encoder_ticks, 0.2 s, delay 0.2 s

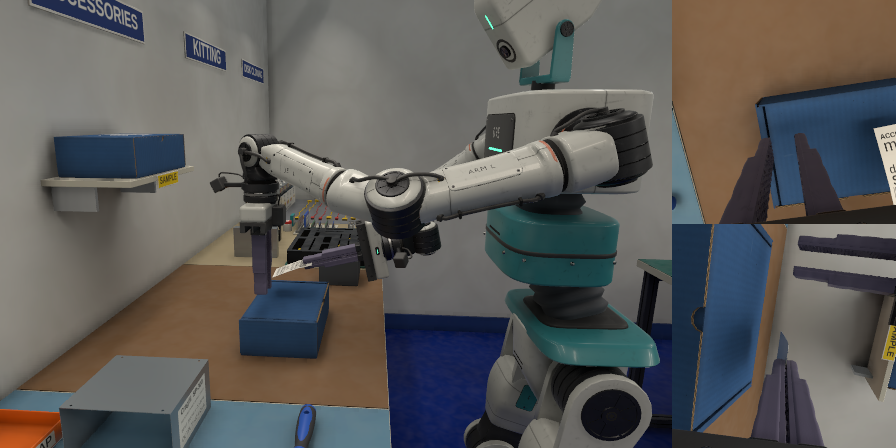R joints 53 25 -97 116 -27 -91 4, 520 -41 145, 97 5 -23, 23 2 97, 0. L joints 72 5 -53 53 53 -105 36, 593 89 136, 0 0 -100, -1 -100 0, 24. Torso joints 390. Base. Camera 386 946 449, 7 -97 -21, -100 -8 1
2654,2328,943,3371,1744,1008,2095,0,2868,2103,1446,2647,2652,856,2462,24,390,0,0,2048

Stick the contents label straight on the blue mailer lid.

2636,2196,957,3258,1756,955,2091,0,2868,2103,1447,2647,2652,856,2462,24,389,0,0,2048
